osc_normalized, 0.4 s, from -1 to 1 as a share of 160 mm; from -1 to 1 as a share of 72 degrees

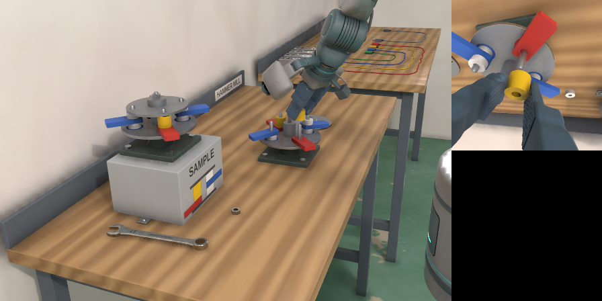R 503 -132 138, 49 -25 -83, 47 88 1, 25. Camera 174 982 530, 39 -84 -39, -91 -40 -4

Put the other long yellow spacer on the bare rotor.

[-0.009, -0.014, -0.022, 0.000, 0.000, 0.000, 0.72]
